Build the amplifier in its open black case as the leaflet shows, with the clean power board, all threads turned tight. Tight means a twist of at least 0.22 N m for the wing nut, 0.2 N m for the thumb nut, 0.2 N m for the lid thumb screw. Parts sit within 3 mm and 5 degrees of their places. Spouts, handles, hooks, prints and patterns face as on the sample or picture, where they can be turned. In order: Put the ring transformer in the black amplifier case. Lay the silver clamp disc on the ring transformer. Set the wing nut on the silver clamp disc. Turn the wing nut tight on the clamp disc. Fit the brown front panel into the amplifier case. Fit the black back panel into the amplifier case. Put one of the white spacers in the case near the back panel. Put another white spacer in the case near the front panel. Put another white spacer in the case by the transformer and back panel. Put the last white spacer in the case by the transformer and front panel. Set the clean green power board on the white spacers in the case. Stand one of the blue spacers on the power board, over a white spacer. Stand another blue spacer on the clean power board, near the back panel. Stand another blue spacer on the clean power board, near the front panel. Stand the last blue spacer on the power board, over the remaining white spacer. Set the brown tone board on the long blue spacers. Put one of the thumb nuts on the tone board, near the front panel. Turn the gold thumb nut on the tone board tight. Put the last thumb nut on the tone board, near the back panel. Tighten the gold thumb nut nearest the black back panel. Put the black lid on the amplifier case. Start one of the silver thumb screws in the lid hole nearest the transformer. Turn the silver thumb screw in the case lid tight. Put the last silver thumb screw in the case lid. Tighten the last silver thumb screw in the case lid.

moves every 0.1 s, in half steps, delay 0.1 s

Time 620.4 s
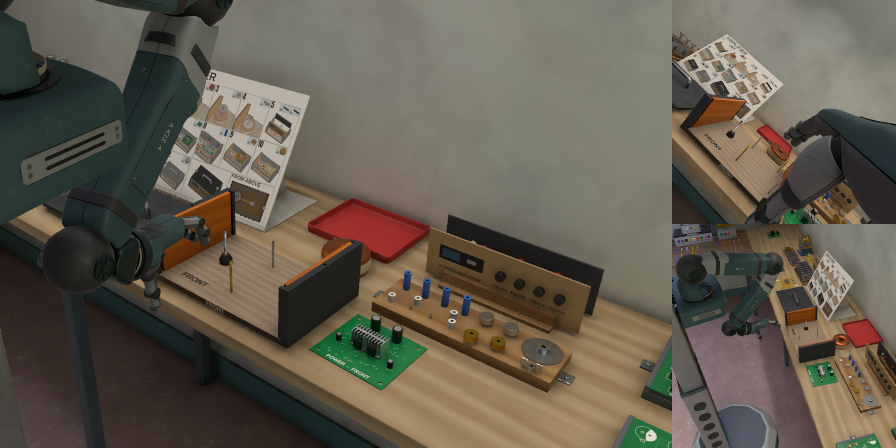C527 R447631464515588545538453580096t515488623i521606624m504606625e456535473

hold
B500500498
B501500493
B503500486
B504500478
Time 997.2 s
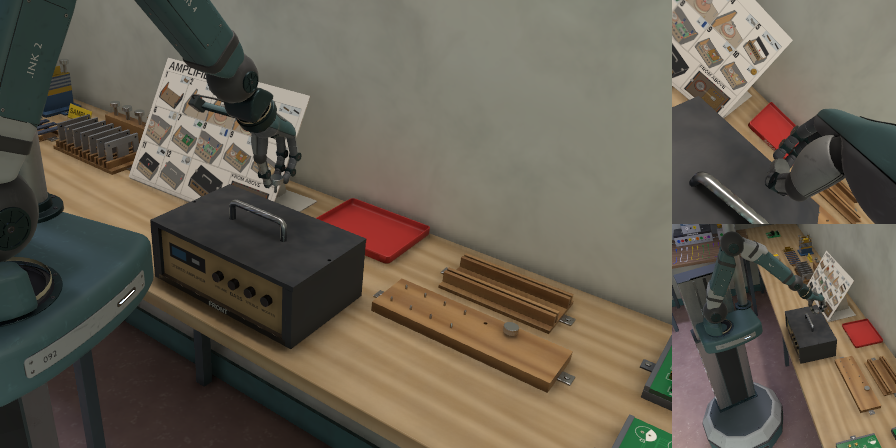C527 R471622529501600500553499585018t515532624i521564625m504564625e424509448

R390500540499476501500
R390502540500476503500
R392504540501476501500
R400520536500476500500
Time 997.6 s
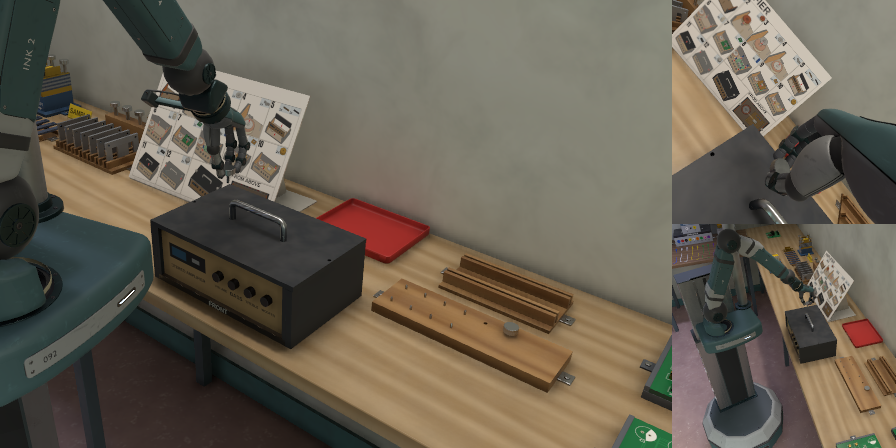C527 R449622537501600500537500593018t515532624i521564625m504564625e418509450

R414538531500480500500
R444546522501488501500
R474540510
R491522503
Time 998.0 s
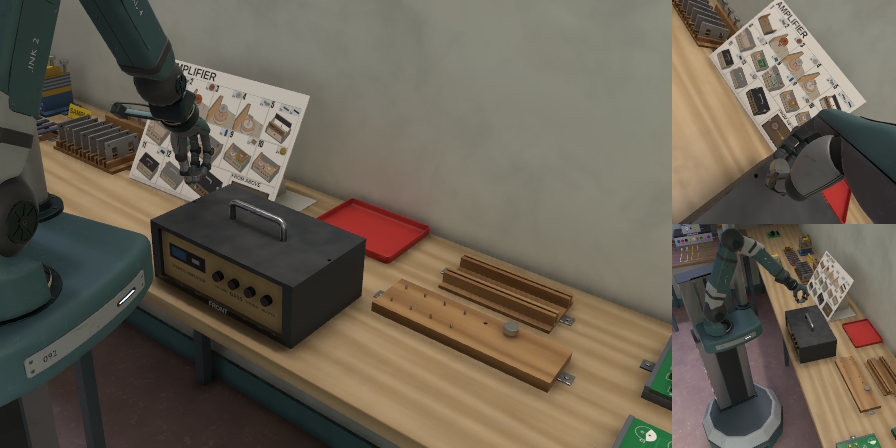C527 R438631542501600500527500596018t515532624i521564625m504564625e417512457

hold
hold
hold
R500514500499500501500
R500526500
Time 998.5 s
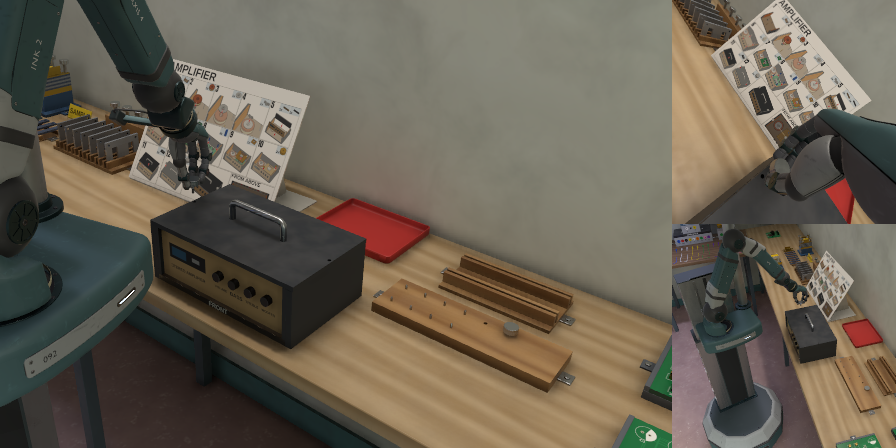C527 R437632542500600500527499596018t515532624i521564625m504564625e417513459

R500528503
R501520501
R500516500t499510497i500497499m501494497
R500514500
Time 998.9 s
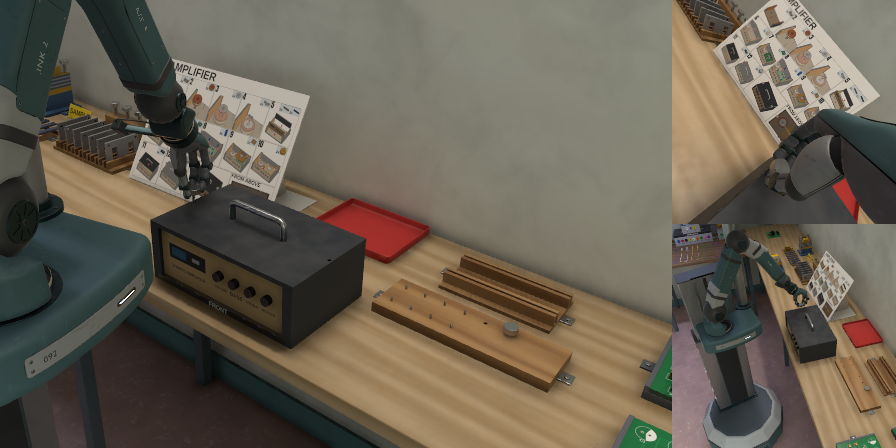C527 R437637542500600500528500596018t515532624i521564625m504564625e418515463

R499510501
R500506500
R500504500
hold
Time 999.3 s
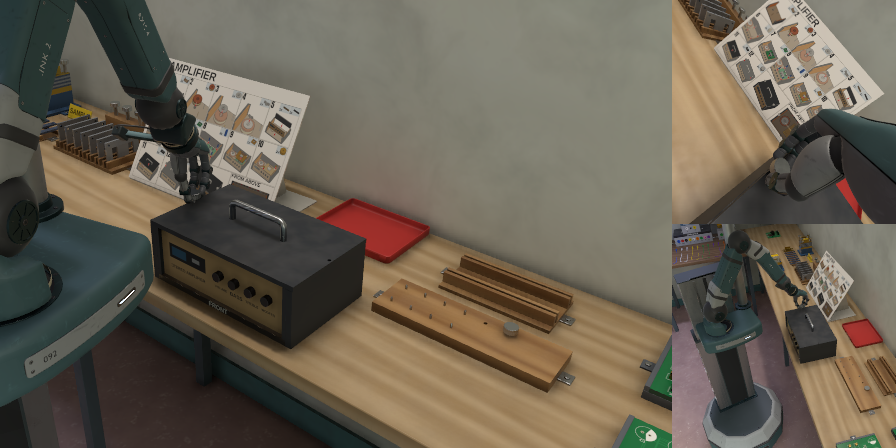C527 R437639543500600500528500596018t515532624i522564625m504565625e419516464

hold
Rt500505499i500498500m500496499
Rt500501500i500500501m500499500
Rt500498500i500502500m500502500
Rt500497500i500504500m500504500
hold
Rm500502500
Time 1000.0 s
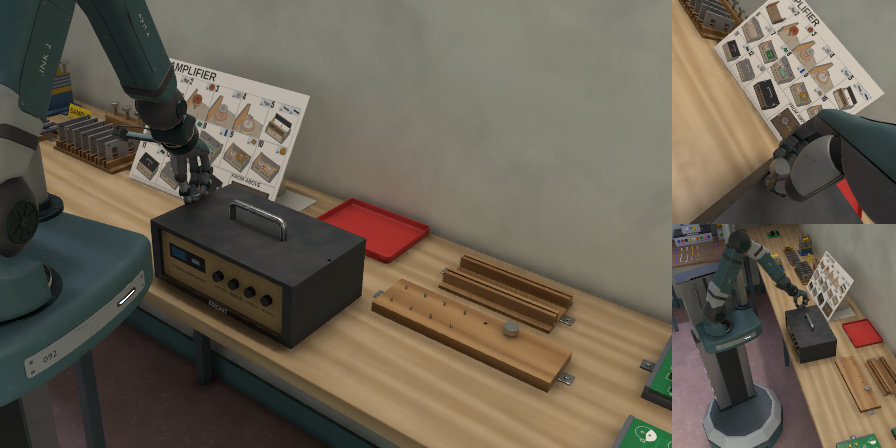C527 R437639543500600500527500596023t515529624i522567625m504567625e419516464

Rt500497500i500499500m500499500
Ri499500500m500499500
R481500504500496500500
R447500511500488500500m500501500
R456500500t501499500
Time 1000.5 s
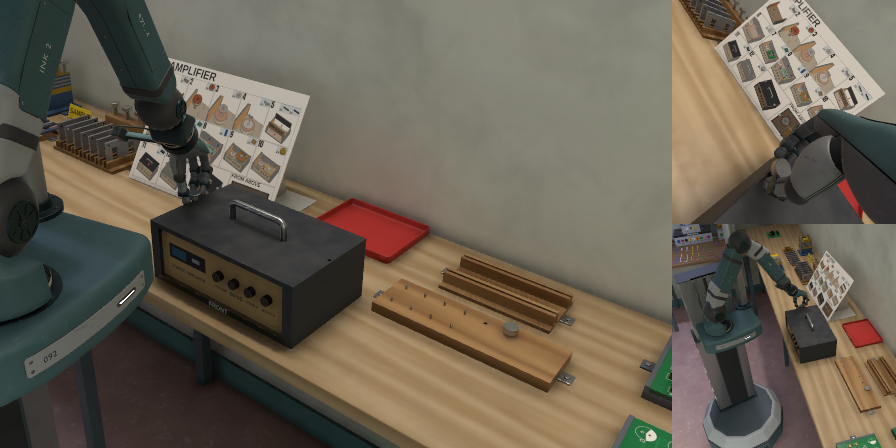C527 R434640543500600500525500597027t514526624i521568625m504568625e417516464

R512500472500504500500
R563500465500516500500
R588500483500520500500
R561502509m500491498
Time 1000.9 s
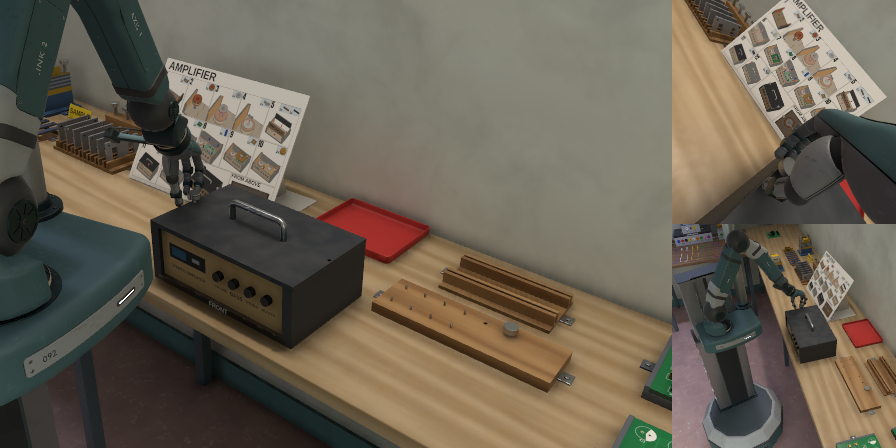C527 R438639540500600500529500596033t515526624i522574626m504573626e420515463

R499502540500496500500m500497499
R442500540500484500500m500499500
R413500513500480500500
R441498481
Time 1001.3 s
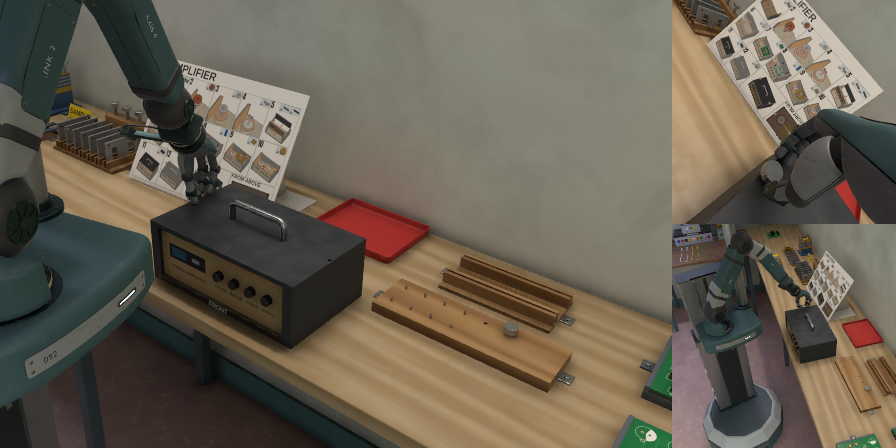C527 R436640546500600500525500597032t513521625i521568625m504568625e417516465

R507500458500504500500
R564500463501516501500
R587502482500520500500
R561502509m499492498
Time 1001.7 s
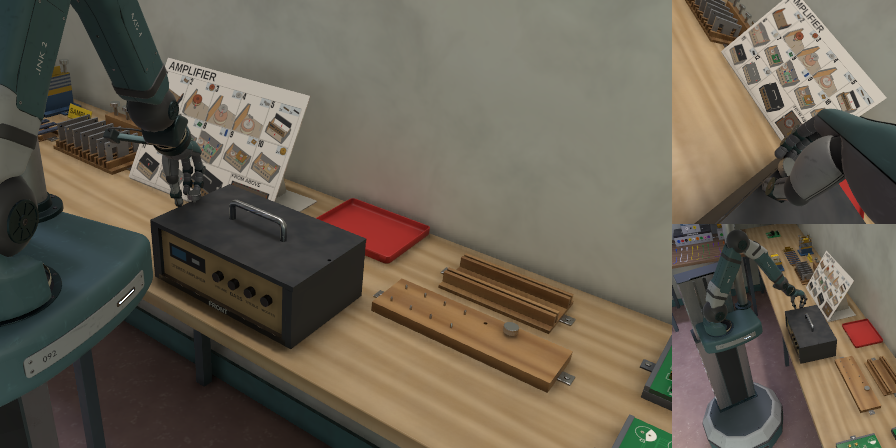C527 R438639540500600501529499596033t515525624i522573626m504572626e420515463

R499500540500498500500m500498499
R442500540500486500500
R413500513500480500500m500501500
R443498482500488500500
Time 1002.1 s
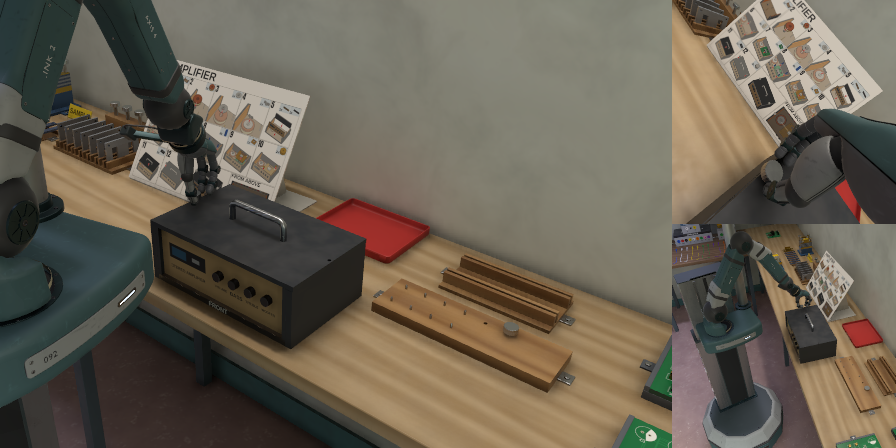C527 R436640546500600500525500597032t513521625i521568625m504568625e417516465

R509500459500504500500
R562500461501516501500
R586500480499520501500m500498500
R559502508m500492499
